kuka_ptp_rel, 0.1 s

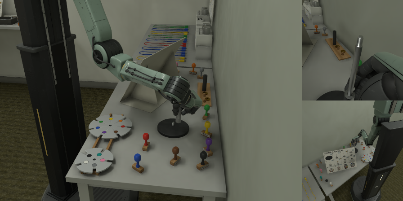R joints 11 19 70 45 -102 -62, 520 75 108, -42 22 -88, 41 91 3, 14, tips 20 39 149, 31 73 150, 8 70 150, -13 52 67. Torso joints 798. Base. Camera 956 -896 728, -45 76 -47, 86 51 0

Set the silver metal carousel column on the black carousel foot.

PTP_REL {A1 -0.08, A2 -0.99, A3 1.26, A4 0.03, A5 -0.13, A6 0.25}
GRIP(0.4)
